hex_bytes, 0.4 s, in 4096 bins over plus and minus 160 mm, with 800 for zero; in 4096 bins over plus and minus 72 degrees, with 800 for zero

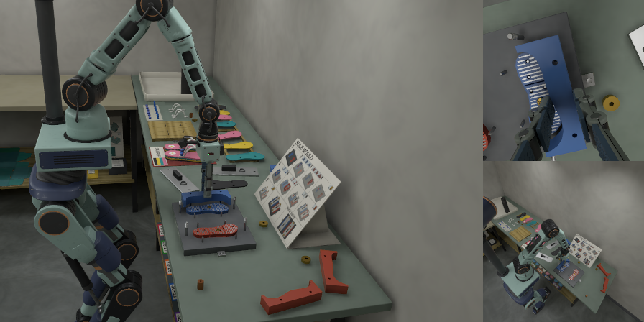R -62 739 1376, 1 100 1, -28 0 96, 28. Base. Camera 1559, 3 41 91, 100 -8 0

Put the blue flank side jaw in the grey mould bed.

7FE80386B800800800E01800800800
